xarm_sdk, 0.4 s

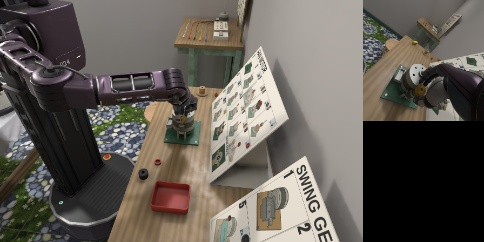R 557 16 112, 0 0 -100, -9 100 0, 30, tips 13 18 105, 20 60 105, 5 61 105, -8 34 55, -17 33 50. Base. Camera 825 -517 578, -35 69 -63, 89 45 0
arm.set_servo_cartesian([557.4, 16.3, 112.0, 179.8, 0.0, -174.9])
arm.set_gripper_position(317)
arm.move_thumb(12.7, 17.7, 104.7)
arm.move_index(19.8, 60.1, 105.4)
arm.move_middle(5.5, 60.6, 105.2)
arm.move_ring(-8.0, 33.6, 55.3)
arm.move_little(-17.5, 32.8, 50.1)
base.move(0.0, 0.0, 0.0)

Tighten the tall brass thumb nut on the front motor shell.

arm.set_servo_cartesian([557.0, 15.6, 112.7, 180.1, 0.2, -175.1])
arm.set_gripper_position(211)
arm.move_thumb(12.7, 23.7, 104.7)
arm.move_index(19.8, 55.1, 105.4)
arm.move_middle(5.5, 55.6, 105.2)
arm.move_little(-17.3, 32.7, 50.1)
